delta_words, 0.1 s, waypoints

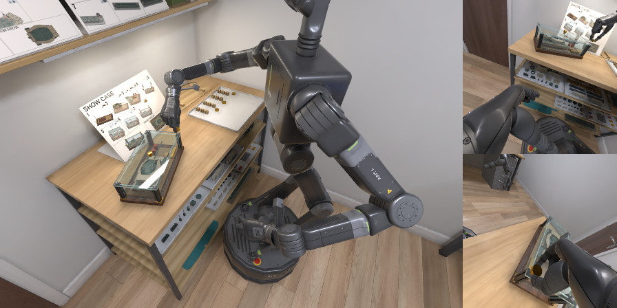R -250 660 844, -2 100 -3, -11 -4 -99, 11, tips 15 28 124, 16 63 125, 7 45 63, -10 42 56, -22 42 51. L 90 750 438, 14 66 74, 98 -21 1, 96, tips 15 12 123, 21 -106 124, 4 -106 125, -13 -107 122, -28 -104 102. Base. Camera 804, 0 70 71, 100 -1 0

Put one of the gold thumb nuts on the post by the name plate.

R right 1 down 7 near 1 close 11t502518494i503483494m500500500r500499501l501499501 L right 0 tipaway 0 B500500500
